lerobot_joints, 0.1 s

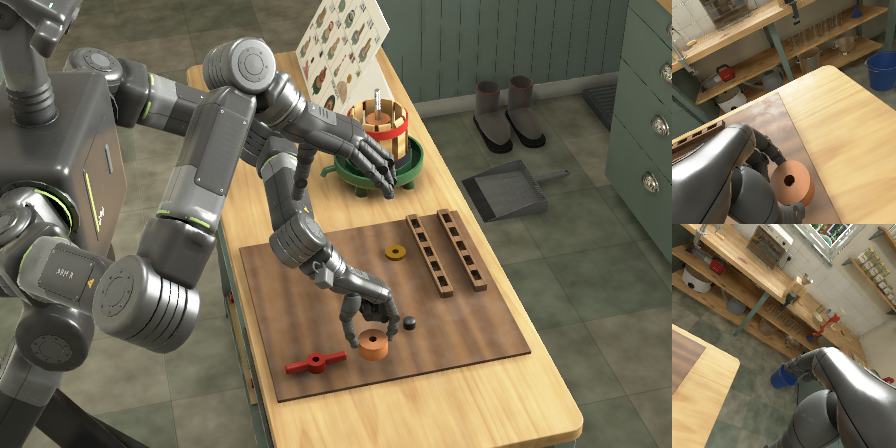R joints 111 44 -63 101 -101 104 -134, 457 -207 514, 7 -5 -100, 99 9 7, 96, tips 15 -12 123, 21 106 124, 4 106 125, -13 107 122, -28 104 102. L joints 61 15 -84 95 23 -81 103, 489 -37 75, 7 -25 -97, -96 -28 0, 28, tips 15 -17 124, 15 -75 125, 7 -44 64, -10 -41 57, -22 -41 52. Torso joints 382. Base. Camera 524 -1361 1357, -5 79 -62, 100 4 -4
{"right_j1.pos": 111.2, "right_j2.pos": 44.3, "right_j3.pos": -63.5, "right_j4.pos": 101.2, "right_j5.pos": -101.5, "right_j6.pos": 103.9, "right_j7.pos": -133.9, "right_grip.pos": 100, "right_thumb_x.pos": 15.0, "right_thumb_y.pos": -12.0, "right_thumb_z.pos": 123.1, "right_index_x.pos": 21.1, "right_index_y.pos": 105.6, "right_index_z.pos": 124.2, "right_middle_x.pos": 4.0, "right_middle_y.pos": 106.3, "right_middle_z.pos": 125.3, "right_ring_x.pos": -12.5, "right_ring_y.pos": 106.7, "right_ring_z.pos": 121.6, "right_little_x.pos": -28.1, "right_little_y.pos": 104.4, "right_little_z.pos": 102.2, "left_j1.pos": 60.9, "left_j2.pos": 15.3, "left_j3.pos": -84.1, "left_j4.pos": 95.4, "left_j5.pos": 23.3, "left_j6.pos": -81.2, "left_j7.pos": 102.6, "left_grip.pos": 29, "left_thumb_x.pos": 15.1, "left_thumb_y.pos": -16.6, "left_thumb_z.pos": 124.0, "left_index_x.pos": 14.7, "left_index_y.pos": -75.3, "left_index_z.pos": 125.2, "left_middle_x.pos": 6.5, "left_middle_y.pos": -44.1, "left_middle_z.pos": 63.7, "left_ring_x.pos": -9.6, "left_ring_y.pos": -41.3, "left_ring_z.pos": 57.1, "left_little_x.pos": -21.6, "left_little_y.pos": -40.9, "left_little_z.pos": 51.7, "t1.pos": 381.5, "forward.pos": 0.0, "left.pos": 0.0, "turn_left.pos": 0.0}

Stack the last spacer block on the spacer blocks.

{"right_j1.pos": 111.2, "right_j2.pos": 44.2, "right_j3.pos": -63.5, "right_j4.pos": 101.2, "right_j5.pos": -101.5, "right_j6.pos": 103.9, "right_j7.pos": -133.8, "right_grip.pos": 100, "right_thumb_x.pos": 14.9, "right_thumb_y.pos": -12.0, "right_thumb_z.pos": 123.1, "right_index_x.pos": 21.1, "right_index_y.pos": 105.6, "right_index_z.pos": 124.3, "right_middle_x.pos": 3.9, "right_middle_y.pos": 106.3, "right_middle_z.pos": 125.3, "right_ring_x.pos": -12.6, "right_ring_y.pos": 106.7, "right_ring_z.pos": 121.6, "right_little_x.pos": -28.2, "right_little_y.pos": 104.3, "right_little_z.pos": 102.2, "left_j1.pos": 61.7, "left_j2.pos": 19.9, "left_j3.pos": -82.5, "left_j4.pos": 99.8, "left_j5.pos": 25.1, "left_j6.pos": -81.8, "left_j7.pos": 101.1, "left_grip.pos": 14, "left_thumb_x.pos": 16.0, "left_thumb_y.pos": -31.5, "left_thumb_z.pos": 121.4, "left_index_x.pos": 16.4, "left_index_y.pos": -61.0, "left_index_z.pos": 122.4, "left_middle_x.pos": 6.5, "left_middle_y.pos": -44.5, "left_middle_z.pos": 62.9, "left_ring_x.pos": -10.6, "left_ring_y.pos": -42.2, "left_ring_z.pos": 56.4, "left_little_x.pos": -21.3, "left_little_y.pos": -41.1, "left_little_z.pos": 51.1, "t1.pos": 381.5, "forward.pos": 0.0, "left.pos": 0.0, "turn_left.pos": 0.0}
